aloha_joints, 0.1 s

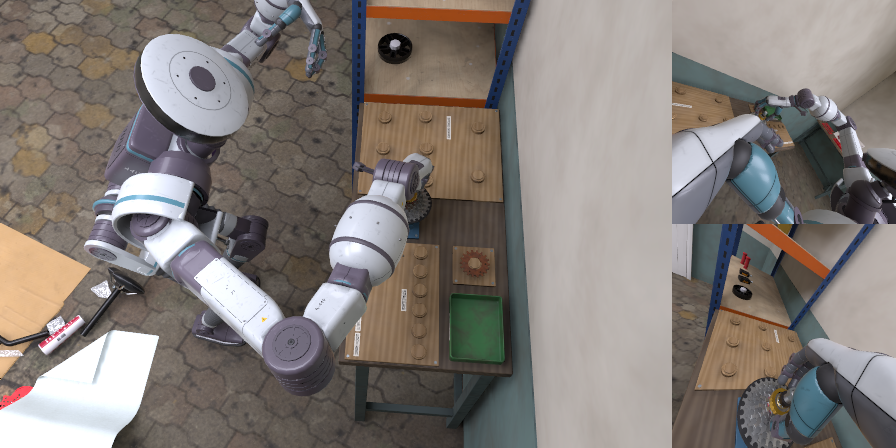R joints 146 41 -100 119 92 -50 19, 639 34 954, 1 0 -100, 47 88 0, 50, tips 21 23 153, 34 93 155, 9 93 154. L joints 35 54 59 141 141 -88 73, 296 269 1151, -40 -86 -32, -92 35 19, 119, tips 21 14 152, 30 -130 154, 6 -130 154. Torso joints 276. Base. Camera 604 -827 2341, -9 47 -88, 99 14 -2
[0.608, 0.947, 1.035, 2.468, 2.463, -1.528, 1.281, 1.00, 0.021, 0.014, 0.152, 0.030, -0.130, 0.154, 0.006, -0.130, 0.154, 2.540, 0.714, -1.747, 2.083, 1.605, -0.872, 0.338, 0.42, 0.021, 0.023, 0.153, 0.034, 0.093, 0.155, 0.009, 0.093, 0.154, 0.276, 0.000, 0.000, 0.000]

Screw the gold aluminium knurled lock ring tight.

[0.607, 0.946, 1.032, 2.468, 2.462, -1.528, 1.279, 1.00, 0.021, 0.013, 0.152, 0.030, -0.130, 0.154, 0.006, -0.130, 0.154, 2.453, 0.710, -1.666, 1.990, 1.856, -0.914, -0.136, 0.42, 0.021, 0.022, 0.153, 0.034, 0.093, 0.155, 0.009, 0.094, 0.154, 0.276, 0.000, 0.000, 0.000]
